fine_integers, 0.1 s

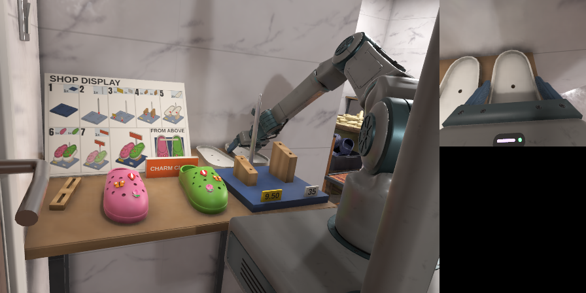R 810 -109 825, 74 6 -67, 8 -100 0, 97. Camera -249 420 1159, 89 -36 -27, -35 -93 11
81030,-10865,82519,-28395,-1138,-12647,9712

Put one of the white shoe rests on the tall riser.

80667,-11213,85705,-28404,-1133,-12628,8720
